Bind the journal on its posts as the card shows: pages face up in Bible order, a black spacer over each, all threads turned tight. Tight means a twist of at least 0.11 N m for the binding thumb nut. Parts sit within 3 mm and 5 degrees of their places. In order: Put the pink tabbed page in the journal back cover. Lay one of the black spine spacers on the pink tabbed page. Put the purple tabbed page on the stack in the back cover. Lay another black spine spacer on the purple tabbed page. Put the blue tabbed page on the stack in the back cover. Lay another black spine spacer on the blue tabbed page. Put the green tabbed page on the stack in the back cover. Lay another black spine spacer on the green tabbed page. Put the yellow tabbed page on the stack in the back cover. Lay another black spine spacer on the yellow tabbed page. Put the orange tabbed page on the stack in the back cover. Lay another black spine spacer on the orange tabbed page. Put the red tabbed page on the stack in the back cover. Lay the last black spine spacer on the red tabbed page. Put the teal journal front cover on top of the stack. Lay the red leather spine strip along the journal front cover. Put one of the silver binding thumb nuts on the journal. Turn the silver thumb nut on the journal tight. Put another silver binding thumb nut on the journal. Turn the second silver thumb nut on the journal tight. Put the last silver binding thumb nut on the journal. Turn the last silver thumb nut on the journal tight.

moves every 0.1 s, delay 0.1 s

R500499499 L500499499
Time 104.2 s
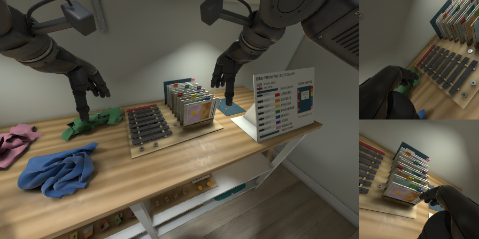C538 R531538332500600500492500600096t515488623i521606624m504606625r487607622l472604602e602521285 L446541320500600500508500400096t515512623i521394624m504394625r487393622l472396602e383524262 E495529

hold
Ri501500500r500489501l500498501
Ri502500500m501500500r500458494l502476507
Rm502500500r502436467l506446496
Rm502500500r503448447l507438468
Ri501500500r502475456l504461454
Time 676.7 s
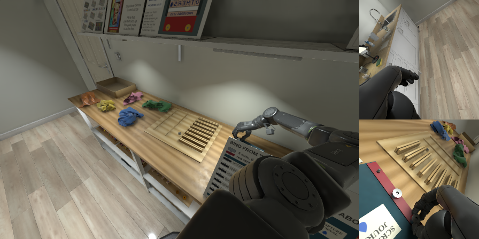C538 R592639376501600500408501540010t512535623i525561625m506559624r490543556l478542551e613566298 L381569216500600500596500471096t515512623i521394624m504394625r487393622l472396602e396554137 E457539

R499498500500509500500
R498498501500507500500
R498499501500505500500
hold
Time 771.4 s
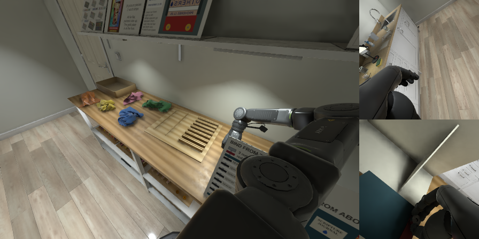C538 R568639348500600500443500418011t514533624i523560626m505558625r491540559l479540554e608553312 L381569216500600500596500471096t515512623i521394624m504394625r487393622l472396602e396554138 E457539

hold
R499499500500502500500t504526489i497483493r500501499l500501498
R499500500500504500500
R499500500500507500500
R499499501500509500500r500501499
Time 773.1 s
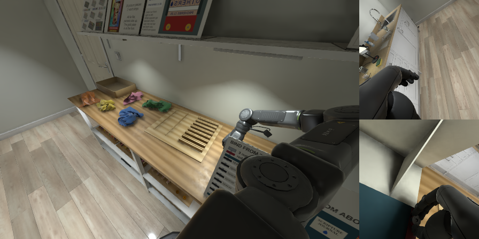C538 R568639348500600500423500436011t511533624i523559626m507560625r490543556l478542551e610551307 L381569216500600500596500471096t515512623i521394624m504394625r487393622l472396602e396554138 E457539

R500500500500505500500t511527489m498486494
R500499500500503500500
R499499500500502499500
Rt513527489m500487494
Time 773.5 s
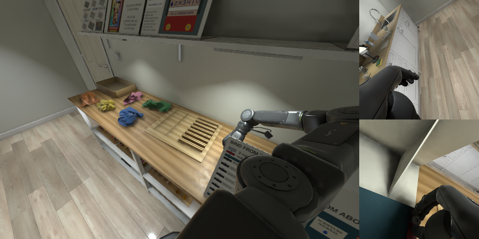C538 R568639348500600500420500440011t511533624i523559625m505559625r490543556l478542551e611551306 L381569216500600500596500471096t515512623i521394624m504394625r487393622l472396602e396554138 E457539

hold
Rm501491495
hold
R500500500500501500500
R500500500500502500500
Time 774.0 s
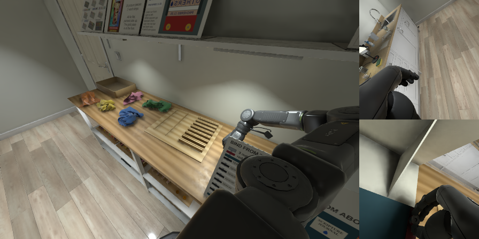C538 R568639348500600500419500441010t513533624i523560626m506557625r490543556l478542551e611551306 L381569216500600500596500471096t515512623i521394624m504394625r487393622l472396602e397554137 E457539

R500499500500504500500
R500499500500506500500i497482493m499490495
R500499500500506500500
R500499500500505500500
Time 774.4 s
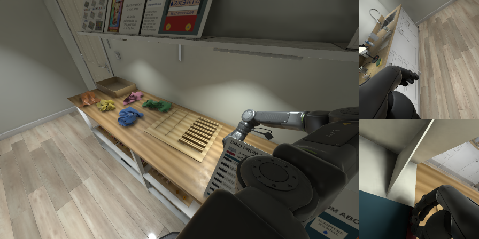C538 R568639348500600500416500446011t513533624i524560626m506558625r490543556l478542551e611551305 L381569216500600500596500471096t515512623i521394624m504394625r487393622l472396602e397554137 E457539

Rt512527488
R499500500
hold
Rt504526489
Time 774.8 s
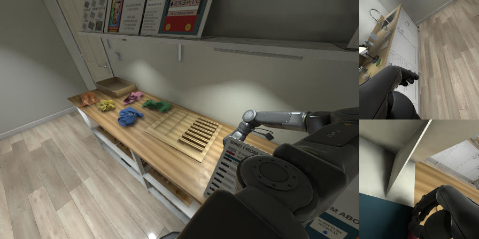C538 R568639348500600500415500448010t520534624i524559626m505558625r490543556l478542551e611551304 L381569216500600500596500471096t515512623i521394624m504394625r487393622l472396602e396554138 E457539

hold
Rt501519493i498487495m500492497
Rt501507498i499495499m500497499
Rt500499500i500501500m500501500
Ri499502500m500501500
Rt500499500i499502500m500502500
Rt501498500i500502500m500502500
Rt500495500i500506500m500507500r500499501l500499501
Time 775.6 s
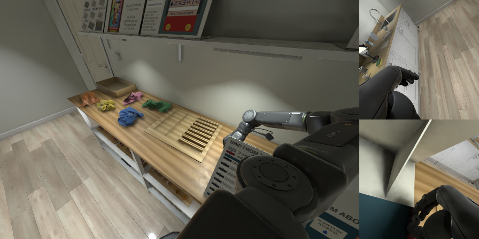C538 R568639348500600500414500448015t520531624i523562626m505560625r490543556l478542551e611551304 L381569216500600500596500471096t515512623i521394624m504394625r487393622l472396602e396554138 E457539

Rt497493500i500509499m501510500r500500503
Rt496495500i500509499m501508500r500499504l501498505
R499499500t496498500i500507499m501503500r500499503l501499504
Rt497500500i500501500r500497504l501498504
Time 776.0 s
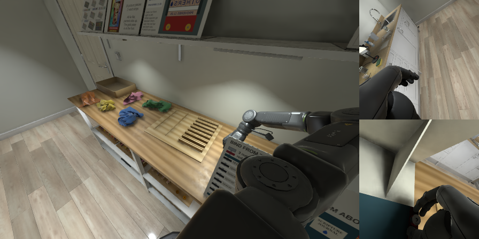C538 R568639348500600500414500448030t518525624i524570625m506569625r490542559l478540554e611551304 L381569216500600500596500471096t515512623i521394624m504394625r487393622l472396602e396554138 E457539

Ri500498500r500498504l501498503
hold
Ri500498500r500500502l500500502
Rr500500502
hold
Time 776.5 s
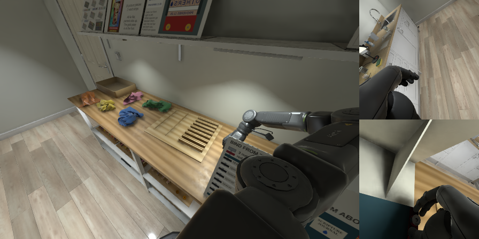C538 R568639348500600500414500448029t515525624i524569625m506568625r490540564l479538558e611550304 L381569216500600500596500471096t515512623i521394624m504394625r487393622l472396602e396554138 E457539

R499499501500495500500i500501500r500500502l500501501
R499499502500486500500t500505499i500499500m500497499r500501500l500501500
R498500502500476500500t500501500m500499500r500500501l500501501
R498500501500469500500t500503500i500499500m500498500
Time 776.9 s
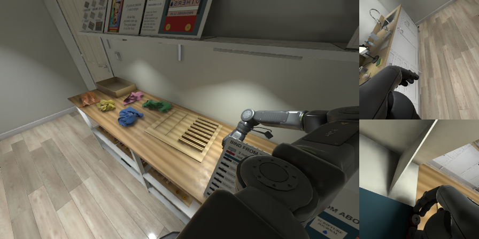C538 R569639348500600500422500438026t515527624i524569625m506567625r490540565l479539559e611551306 L381569216500600500596500471096t515512623i521394624m504394625r487393622l472396602e396554138 E457539

R498500501500471499500t500507498i500497499m500497499r500500498l500500499
R499499501500480499500t500498500i500500501m500501500r499500500l501500500
R499499500500490500500t500502501i500497501m500496501
R499499500500496500500m500497501r500500501l500500501
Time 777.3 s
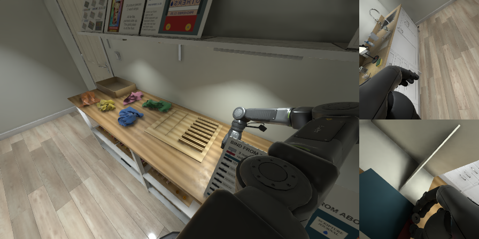C538 R568639348500600500447500415022t515530623i524567625m506566625r490540565l479539559e607552313 L381569216500600500596500471096t515512623i521394624m504394625r487393622l472396602e396554137 E457539

Ri500494500m500496500
Rt500504500i500494500m500494500
Rt500505500i500496500
Rt499505500i500499499m500495500
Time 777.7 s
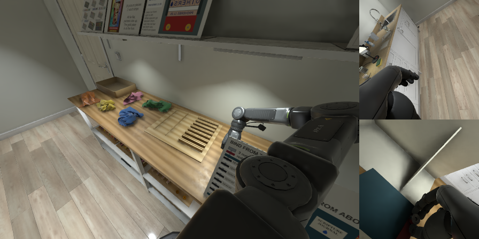C538 R568639348500600500449500414015t515532625i524563626m506561626r490540566l478539560e607552313 L381569216500600500596500471096t515512623i521394624m504394625r487393622l472396602e396554138 E457539

Rt500505498i499494498m500497498
Rt501515495i498489497m499493496r500501498l501500498
Rt502524490i498484495m499488494r500500497
Rt502520492i498486495m499490495l501500497
Rt503522491i498485495m500490495r500500497
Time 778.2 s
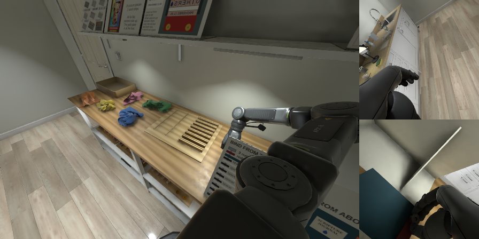C538 R568639348500600500448500414011t515534624i524562626m506558625r490540564l479539558e607552313 L381569216500600500596500471096t515512623i521394624m504394625r487393622l472396602e396554138 E457539

Rt503522491r500500497l501500498
Rt503525489i497484494m499489494r500500497l500500498
Rt503526489m499488494r500500497l500500498
Rl500500498
Ri496483494m500489495r500501497l500501498
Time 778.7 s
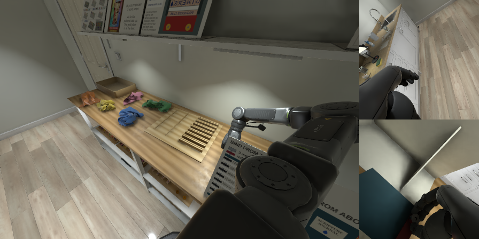C538 R568639348500600500448500414010t515535624i525562626m506558624r491540560l479539555e607552313 L381569216500600500596500471096t515512623i521394624m504394625r487393622l472396602e396554138 E457539

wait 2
Rr499501499l500501498
hold
R499499500500501500500
R499499500500503500500t504526489r500501499l500501499
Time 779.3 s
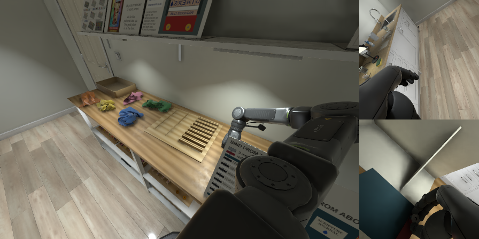C538 R568639348500600500448500414011t515534624i524562626m507558625r490541557l478541551e607552313 L381569216500600500596500471096t515512623i521394624m504394625r487393622l472396602e397554138 E457539

R500499500500506500500
R500499500500509500500
R500499500500510500500e504503494
R500499501500510500500
